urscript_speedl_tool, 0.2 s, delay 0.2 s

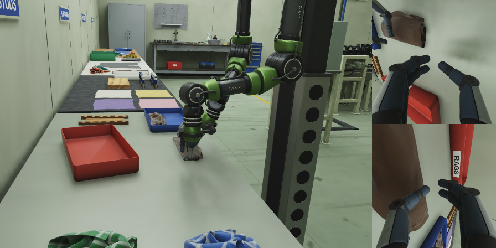R 4 440 1285, -82 55 -17, -54 -83 -12, 17, tips 0 -17 145, 12 16 146, -12 16 147. L 18 430 1084, -11 84 54, 18 55 -82, 16, tips 0 17 145, 12 -16 146, -12 -16 146. Base. Camera 1316, 1 29 96, 100 -4 0

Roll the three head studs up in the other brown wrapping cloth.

speedl(in_tool([-0.002, -0.026, 0.009, -0.03, 0.03, 0.04]), a=5) # right
rq_move(221) # right
set_thumb([0.000, 0.000, 0.000]) # right
set_index([0.000, 0.000, 0.000]) # right
set_middle([0.000, 0.000, 0.000]) # right
speedl(in_tool([0.000, 0.000, 0.000, 0.00, 0.00, 0.00]), a=5) # left
rq_move(222) # left
set_thumb([0.000, 0.000, 0.000]) # left
set_index([0.000, 0.000, 0.000]) # left
set_middle([0.000, 0.000, 0.000]) # left
set_base([0.000, 0.000, 0.00])
